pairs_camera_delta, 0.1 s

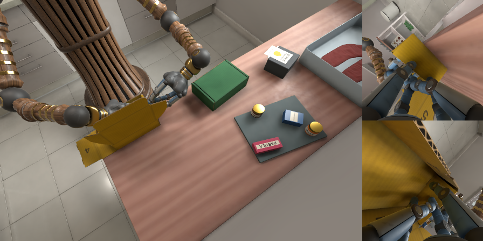R -204 -29 885, 55 -5 83, 63 -62 -46, 0, tips 0 28 160, 32 5 189, -1 35 190, -32 2 190. L -115 -77 869, -71 66 25, 46 16 88, 0, tips 0 -26 160, 31 -4 190, -1 -34 188, -33 -5 190. Base. Camera 1575, -8 -46 -89

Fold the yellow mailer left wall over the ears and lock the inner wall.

R: position x=+12 y=-4 z=+10 rotation rx=-0.9 ry=-0.9 rz=+0.6 thumb thumb_x=+0 thumb_y=+2 thumb_z=-1 index index_x=+0 index_y=+0 index_z=+1 middle middle_x=+0 middle_y=-3 middle_z=+0 ring ring_x=+0 ring_y=+1 ring_z=+0 | L: position x=-2 y=+1 z=-1 rotation rx=+0.0 ry=-0.2 rz=-0.1 thumb thumb_x=+0 thumb_y=-1 thumb_z=-1 index index_x=+1 index_y=-2 index_z=+0 middle middle_x=+0 middle_y=-2 middle_z=+1 ring ring_x=+1 ring_y=+1 ring_z=+0 | base forward=+0 left=+0 turn_left=+0.0
